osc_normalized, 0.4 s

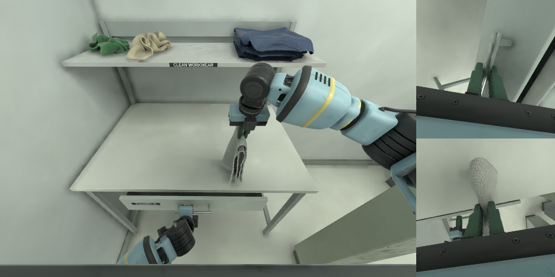R 536 -122 1059, 18 0 -98, -1 -100 0, 11. L 402 83 720, 66 0 -76, 76 0 66, 12. Base. Head 0 43. Camera 139 0 1414, 73 0 -68, 0 -100 0

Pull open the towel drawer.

[0.000, 0.000, 0.000, 0.000, 0.000, 0.000, 0.88, -0.249, 0.002, -0.010, -0.008, 0.113, 0.001, 1.00, 0.000, 0.000, 0.000, 0.000, 0.000]
